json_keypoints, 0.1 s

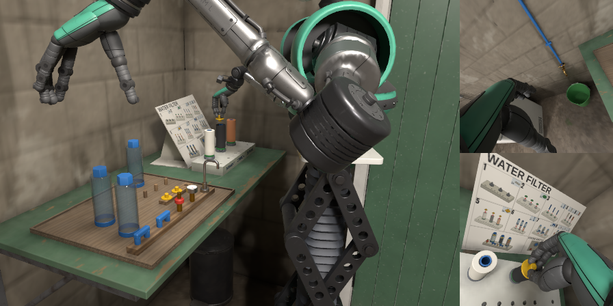R 337 -627 225, 1 1 -100, 76 -65 0, 5, tips 15 36 124, 24 57 125, 5 54 125, -10 43 56, -22 42 51. L 418 426 462, 0 0 -100, -100 0 0, 96, tips 15 12 123, 21 -106 124, 4 -106 125, -13 -107 122, -28 -104 102. Base. Camera 173 944 542, 7 -95 -30, -100 -8 1
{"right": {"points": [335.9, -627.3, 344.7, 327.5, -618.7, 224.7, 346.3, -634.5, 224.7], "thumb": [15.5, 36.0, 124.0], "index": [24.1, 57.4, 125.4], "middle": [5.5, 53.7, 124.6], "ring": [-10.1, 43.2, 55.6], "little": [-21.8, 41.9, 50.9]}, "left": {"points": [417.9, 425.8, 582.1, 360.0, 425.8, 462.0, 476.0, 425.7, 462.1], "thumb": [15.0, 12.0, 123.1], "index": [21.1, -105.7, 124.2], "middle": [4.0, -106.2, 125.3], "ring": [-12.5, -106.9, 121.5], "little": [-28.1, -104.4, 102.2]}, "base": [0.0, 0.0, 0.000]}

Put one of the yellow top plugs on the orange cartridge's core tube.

{"right": {"points": [321.9, -680.9, 344.4, 315.3, -674.9, 224.3, 329.9, -688.6, 224.5], "thumb": [15.5, 45.6, 121.1], "index": [23.1, 52.5, 123.8], "middle": [5.3, 48.6, 122.1], "ring": [-10.2, 43.5, 55.4], "little": [-21.4, 41.9, 50.9]}, "left": {"points": [418.1, 425.9, 582.0, 360.1, 425.9, 461.9, 476.1, 425.9, 462.0]}, "base": [-0.1, -0.1, 0.000]}
